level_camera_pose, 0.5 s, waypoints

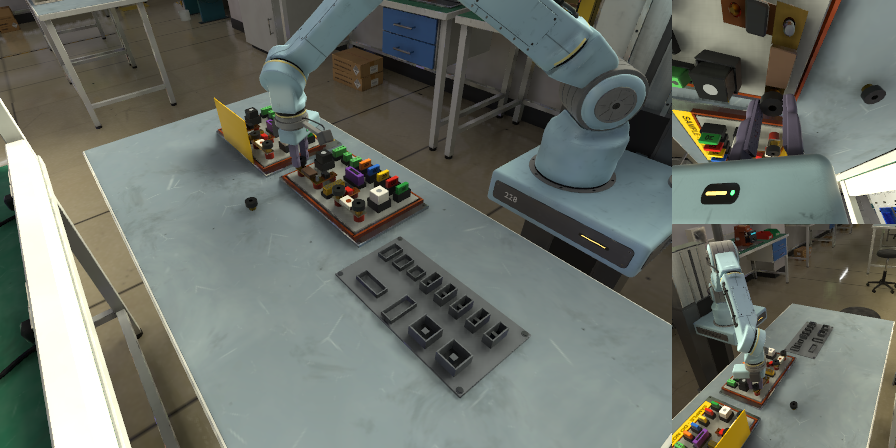R -114 468 769, 0 100 0, -47 0 -88, 24. Base. Camera 533, -4 65 76, 100 6 0
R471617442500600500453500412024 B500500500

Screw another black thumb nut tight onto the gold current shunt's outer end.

R470617445500600500400500505001
